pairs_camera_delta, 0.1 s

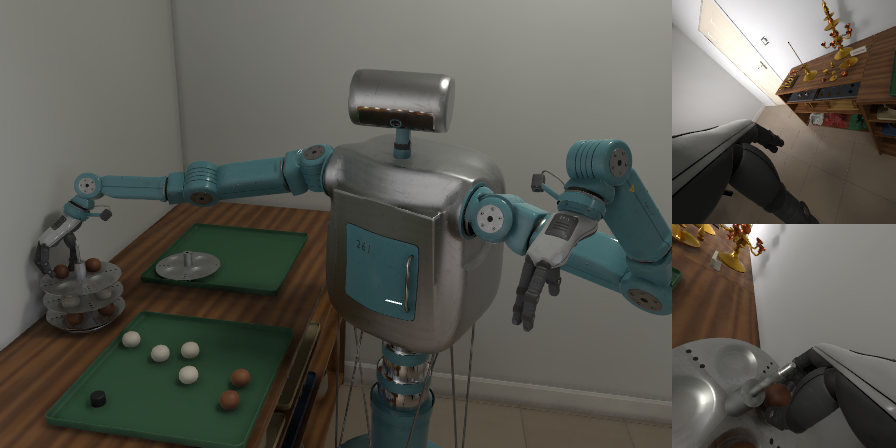R -692 113 1530, -2 92 38, -77 23 -60, 31, tips 15 24 125, 21 70 126, 5 71 126. L 297 116 889, -2 92 38, 65 -28 71, 96, tips 15 12 123, 21 -106 124, 4 -106 125. Base. Camera 841, 2 -92 -38

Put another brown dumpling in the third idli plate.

R: position x=+0 y=+2 z=+1 rotation rx=+0.1 ry=-0.4 rz=-0.3 grip=+1 thumb thumb_x=+0 thumb_y=-1 thumb_z=+0 index index_x=+0 index_y=+1 index_z=+0 middle middle_x=+0 middle_y=+1 middle_z=+0 | L: position x=+0 y=+0 z=+0 | base forward=+0 left=+0 turn_left=+0.0
